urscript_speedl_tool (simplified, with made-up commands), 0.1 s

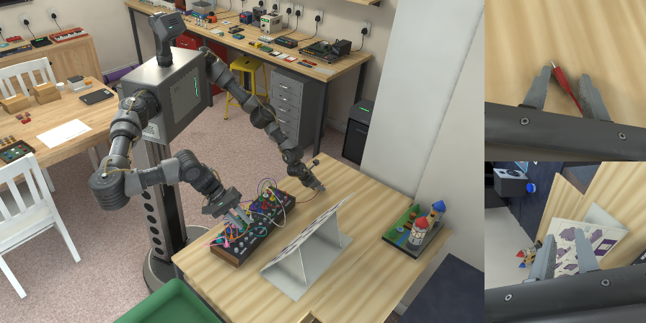R -11 930 853, 64 71 -29, -75 66 -3, 25. L 384 1297 1437, 67 71 21, 30 0 -95, 37. Base. Camera 2115, -1 62 79, 100 2 0

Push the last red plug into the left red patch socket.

right: speedl(in_tool([0.000, 0.000, 0.000, 0.00, 0.00, 0.00]), a=5)
right: rq_move(198)
left: speedl(in_tool([-0.002, 0.000, 0.006, 0.00, 0.00, 0.00]), a=5)
left: rq_move(254)
set_base([0.000, 0.000, 0.00])
